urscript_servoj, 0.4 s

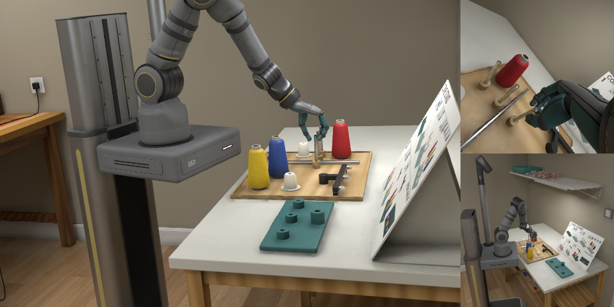R joints -4 27 47 133 -117 32 123, 353 288 859, 6 3 -100, 89 45 7, 15, tips 13 25 104, 20 53 105, 6 53 105. Torso joints 539. Base. Camera 1057 -1073 1246, -57 78 -26, 82 57 -9
servoj([-0.0720, 0.4649, 0.8150, 2.3167, -2.0373, 0.5514, 2.1551])
rq_move(208)
set_thumb([0.013, 0.025, 0.104])
set_index([0.020, 0.053, 0.105])
set_middle([0.006, 0.053, 0.105])
set_torso([0.539])
set_base([0.000, 0.000, 0.0000])

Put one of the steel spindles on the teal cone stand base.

rq_move(248)
set_thumb([0.013, 0.031, 0.104])
set_index([0.020, 0.045, 0.105])
set_middle([0.006, 0.045, 0.105])
